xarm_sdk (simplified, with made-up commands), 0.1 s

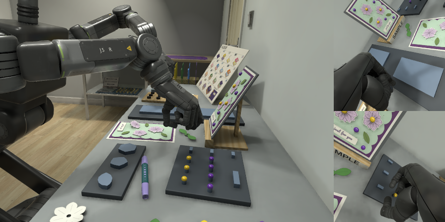R 613 -232 73, -2 0 -100, 99 -11 -2, 10, tips 17 28 106, 18 64 108, 6 43 74, -10 40 66, -21 39 59. L 503 137 113, 0 0 -100, -82 57 0, 0, tips 21 -44 80, 18 -46 124, 7 -44 75, -10 -40 66, -22 -39 60. Base. Camera 644 -815 325, -11 94 -32, 99 13 3
right.set_servo_cartesian([612.9, -231.6, 73.1, -178.6, 0.1, 83.7])
right.set_gripper_position(90)
right.move_thumb(17.0, 28.4, 106.4)
right.move_index(17.6, 63.8, 107.6)
right.move_middle(6.1, 43.4, 74.0)
right.move_ring(-10.0, 40.4, 65.9)
right.move_little(-21.3, 39.4, 59.3)
left.set_servo_cartesian([503.1, 137.4, 112.8, -179.7, -0.1, -124.9])
left.set_gripper_position(0)
left.move_thumb(20.7, -44.0, 80.4)
left.move_index(17.7, -45.6, 123.7)
left.move_middle(6.7, -43.6, 74.8)
left.move_ring(-9.9, -39.9, 66.3)
left.move_little(-22.4, -38.6, 59.7)
base.move(0.0, 0.0, 0.0)

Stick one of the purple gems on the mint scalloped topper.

right.set_servo_cartesian([659.0, -260.1, 71.7, -179.2, 0.1, 81.7])
right.set_gripper_position(74)
right.move_thumb(17.0, 29.5, 106.4)
right.move_index(17.5, 62.9, 107.4)
right.move_middle(6.1, 43.4, 74.2)
right.move_ring(-10.0, 39.4, 66.2)
right.move_little(-21.0, 39.2, 58.8)
left.set_servo_cartesian([503.0, 137.5, 112.8, -179.7, -0.3, -124.9])
left.move_thumb(20.7, -44.5, 80.5)
left.move_index(17.3, -47.6, 124.3)
left.move_middle(6.7, -43.7, 74.9)
left.move_ring(-9.9, -39.8, 66.3)
left.move_little(-22.4, -38.3, 59.5)
base.move(0.0, 0.2, 0.0)
